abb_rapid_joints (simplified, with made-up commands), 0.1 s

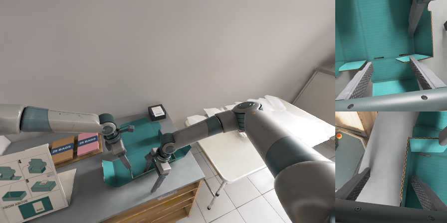R joints 74 30 -110 111 75 -46 -21, 464 -8 21, -9 42 -91, 97 23 1, 99. L joints 95 26 -121 103 90 -54 -1, 570 95 91, 0 -11 -99, -97 -23 3, 89. Torso joints 783. Base. Camera 139 -21 720, 76 -19 -62, -25 -97 0
T_ROB_R: MoveAbsJ [74.2,29.8,-109.5,110.5,75.0,-46.2,-20.8], v10, fine, tool0;
T_ROB_R: g_MoveTo 99.5;
T_ROB_L: MoveAbsJ [95.0,25.9,-121.4,103.2,89.6,-54.3,-1.1], v10, fine, tool0;
T_ROB_L: g_MoveTo 88.9;
Set_torso [783.5];
Set_base [0.0,0.0,0.0];

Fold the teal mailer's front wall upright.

T_ROB_R: MoveAbsJ [75.9,28.1,-107.9,105.4,82.1,-47.5,-26.7], v300, fine, tool0;
T_ROB_L: MoveAbsJ [94.5,25.4,-122.6,104.3,85.8,-53.4,2.0], v80, fine, tool0;
T_ROB_L: g_MoveTo 89.6;
